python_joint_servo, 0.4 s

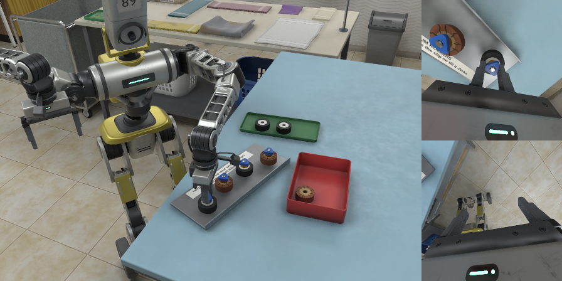R joints -7 129 29 107 132 -94 31, 346 -312 281, 0 0 -100, 0 -100 0, 110. L joints 101 6 -110 56 -70 81 -84, 553 35 70, 0 0 -100, 75 -66 0, 27. Torso joints 374. Base. Camera 1339 -310 891, -73 34 -59, 45 89 -5
right.servo_j([-0.130, 2.247, 0.505, 1.868, 2.307, -1.638, 0.545])
right.gripper.move(0.110)
left.servo_j([1.760, 0.097, -1.915, 0.980, -1.229, 1.410, -1.471])
left.gripper.move(0.027)
torso.move(0.374)
base.move(0.000, 0.000, 0.000)

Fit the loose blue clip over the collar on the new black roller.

right.servo_j([-0.132, 2.247, 0.504, 1.869, 2.306, -1.635, 0.545])
left.servo_j([1.763, 0.095, -1.913, 0.973, -1.226, 1.417, -1.475])
left.gripper.move(0.045)
